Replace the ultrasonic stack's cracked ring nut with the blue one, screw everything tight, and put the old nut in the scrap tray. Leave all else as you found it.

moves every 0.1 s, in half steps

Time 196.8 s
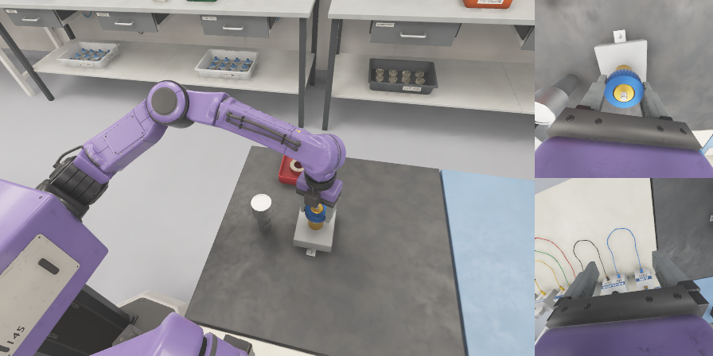C550 R481615252500600500533500594094e405595245 L521668356500600500579500439058e443599384

L500498500500668500500
L500498500500668500500e505534524
L500498500500668500500
L500498500500670500500
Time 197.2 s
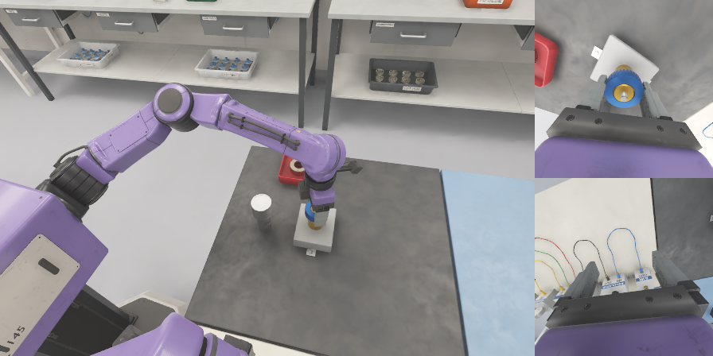C550 R481615252500600500533500594094e405595245 L521668356500600500513500401058e443603388

L500498500500662500500
L500498500500620500500
L500498500500570500500
hold
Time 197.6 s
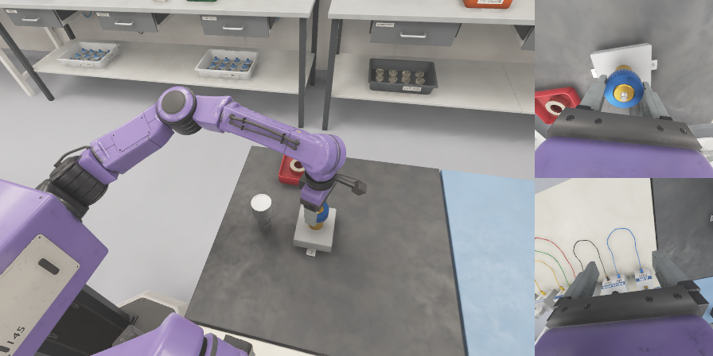C550 R481615252500600500533500594094e405595245 L521668356500600500444500417058e444607389

hold
hold
hold
L500498500500500500514
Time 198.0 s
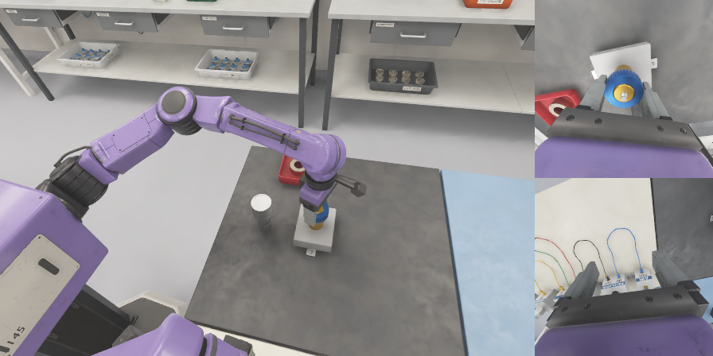C550 R481615252500600500533500594094e405595245 L521668356500600500442500419058e444607390

hold
hold
hold
L498500498500492500500
L498500498500450500500
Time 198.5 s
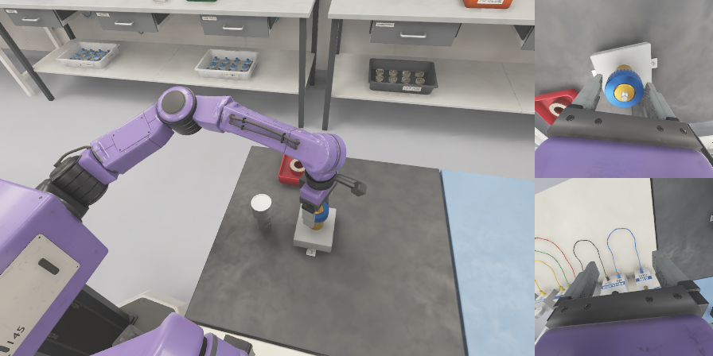C550 R481615252500600500533500594094e405595245 L521668356500600500442500418072e444607389

L498500500500402500500e499488494
Re500498498 L500500500502362500500
L500498500502342500500
L500498500500336500500
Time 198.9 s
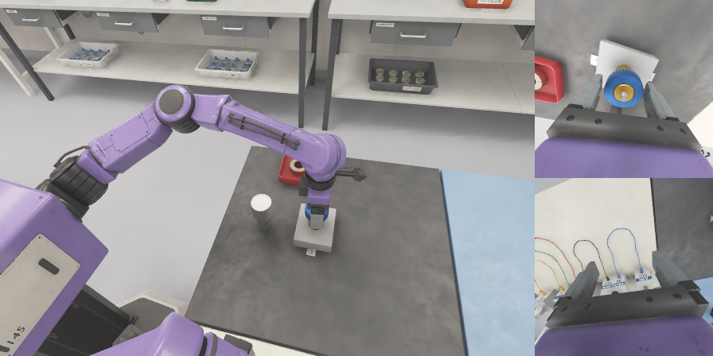C550 R481615252500600500533500594094e405595245 L521668356500600500487500401072e444604388

L500498500500332500500
L500498500500332500500e496474479
L500498500500332500500
L500500500500332500500
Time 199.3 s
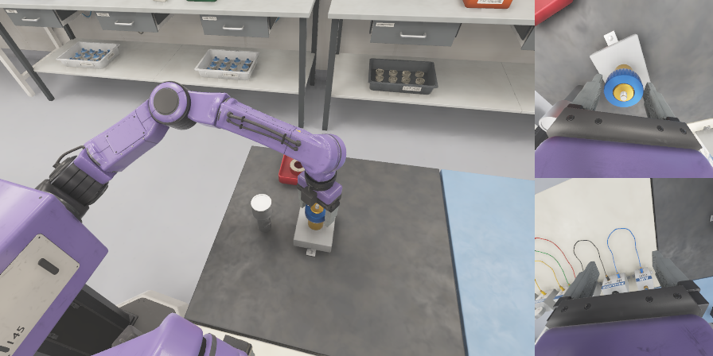C550 R481615252500600500533500594094e405595245 L521668356500600500576500435072e443600385

L500500500500332500500
L500500500500332500500
L500498500500332500500
L500498502500332500500e495472464
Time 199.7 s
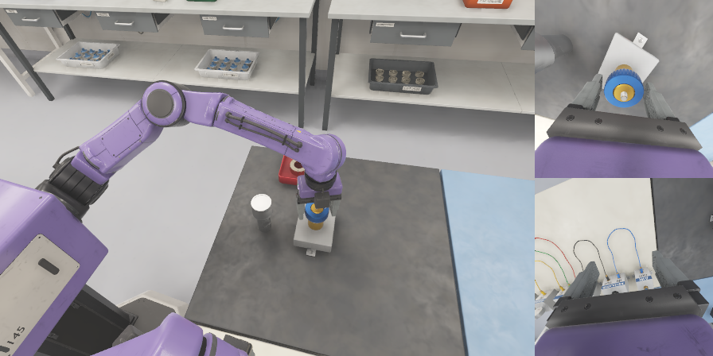C550 R481615252500600500533500594094e405595245 L521668355500600500598500519072e442595379

L500498502500332500500
L500500502500332500500
L500498500500332500500
L500498500500332500500
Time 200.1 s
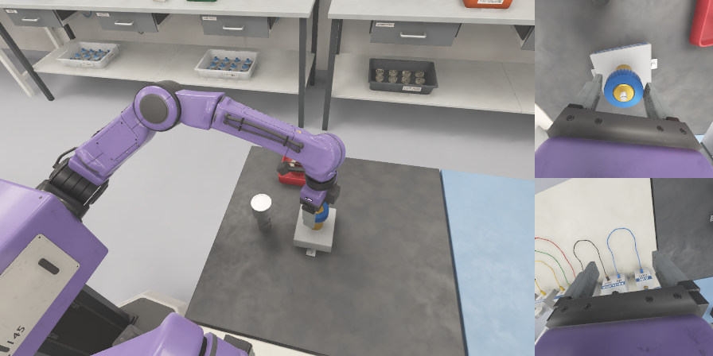C550 R481615252500600500533500594094e405595245 L521668356500600500556500583072e441591373

L500498500500332500500e497484456
L500498500500332500500
L500500500500332500500
L500500500500332500500
